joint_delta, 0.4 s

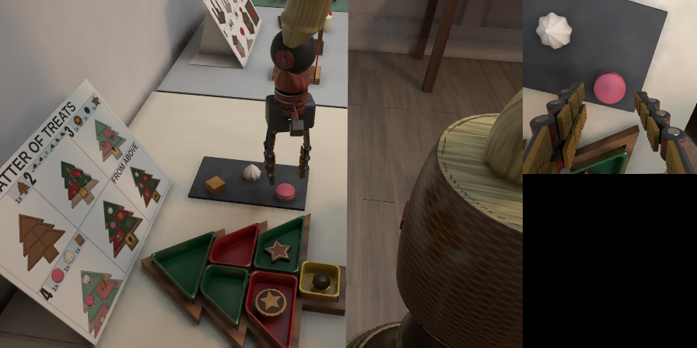R joints 2 23 29 114 1 14 55, 462 -14 865, -1 0 -100, -85 -52 0, 55. Torso joints 292. Camera 226 685 1481, 30 -70 -65, -92 -40 1

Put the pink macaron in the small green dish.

R497505503498491495510500
